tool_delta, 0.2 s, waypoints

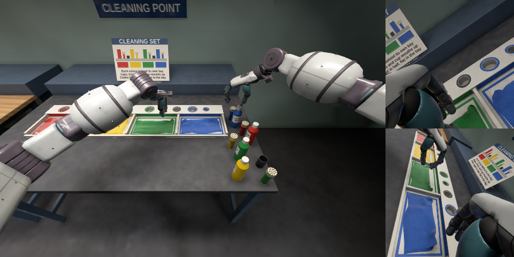R 227 431 627, -1 100 0, -88 -1 47, 52, tips 21 22 153, 30 94 155, 5 94 154. L -166 492 612, 0 100 0, -1 0 -100, 19, tips 21 -38 154, 30 -78 155, 6 -78 155. Base. Head 0 46. Camera 633, 0 72 70, 100 0 0

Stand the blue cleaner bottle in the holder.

R490487500501500482507t501495500i500505500m500505500 L482498502500500499500t500500500i500500500m500500500 B500500500 E500500
